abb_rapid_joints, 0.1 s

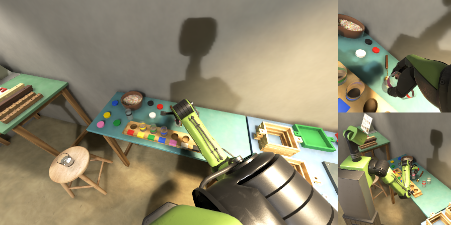R joints 8 23 117 -95 39, 488 -313 121, 1 0 -100, 80 -59 1, 32, tips 15 20 124, 24 67 125, 6 67 125, -10 43 56. Torso joints 749. Base. Head -30 49. Camera 117 -39 702, 57 -33 -75, -50 -87 0
MoveAbsJ [8.0,22.8,116.7,-94.6,39.4], vmax, fine, tool0;
g_MoveTo 32.3;
Set_thumb [15.1,19.9,124.4];
Set_index [23.6,67.2,125.4];
Set_middle [6.4,67.2,124.6];
Set_ring [-9.9,42.6,55.8];
Set_torso [749.4];
Set_base [0.0,0.0,0.0];
Set_head [-30.1,49.0];

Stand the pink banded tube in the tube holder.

MoveAbsJ [3.3,20.3,123.7,-95.5,35.1], vmax, fine, tool0;
g_MoveTo 17.3;
Set_thumb [16.8,39.0,120.3];
Set_index [22.1,56.7,122.4];
Set_middle [6.3,59.7,121.8];
Set_ring [-9.9,42.1,55.9];
Set_head [-30.0,49.0];
